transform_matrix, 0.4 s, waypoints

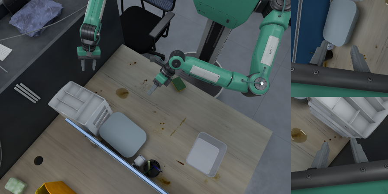R 777 -414 348, 45 4 -89, 73 -59 34, 45. L 698 -52 361, 61 -23 -76, -79 -9 -61, 49. Camera 1065 191 1311, -31 -24 -92, -57 82 -2
right matrix: 0.509 0.734 0.449 0.777 0.809 -0.587 0.043 -0.414 0.295 0.342 -0.892 0.348; gripper: 0.045
left matrix: -0.071 -0.790 0.609 0.698 -0.969 -0.091 -0.230 -0.052 0.237 -0.606 -0.759 0.361; gripper: 0.049

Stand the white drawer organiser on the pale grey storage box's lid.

right matrix: 0.753 0.364 0.548 0.827 0.404 -0.913 0.052 -0.420 0.519 0.182 -0.835 0.327
left matrix: 0.146 -0.671 0.727 0.719 -0.839 -0.473 -0.268 -0.098 0.524 -0.571 -0.632 0.343; gripper: 0.045
